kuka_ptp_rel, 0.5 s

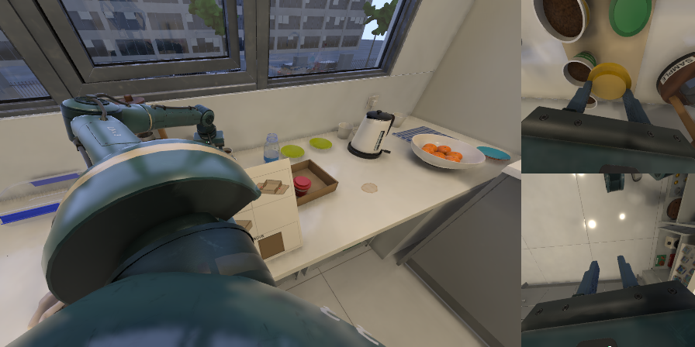R joints 97 59 -96 123 93 -88 63, 379 -228 206, 1 0 -100, 0 100 0, 34. L joints 79 112 -98 84 85 -61 44, 211 734 128, 10 25 -96, -93 36 -1, 56. Torso joints 375. Base. Head 60 40. Camera 71 74 563, 38 66 -64, 87 -50 0

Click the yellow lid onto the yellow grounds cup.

R: PTP_REL {A1 0.03, A2 0.00, A3 0.02, A4 -0.01, A5 0.05, A6 -0.03, A7 -0.01}
L: PTP_REL {A1 0.73, A2 3.74, A3 -0.78, A4 12.50, A5 -1.99, A6 2.00, A7 -7.65}
L: GRIP(50.3)
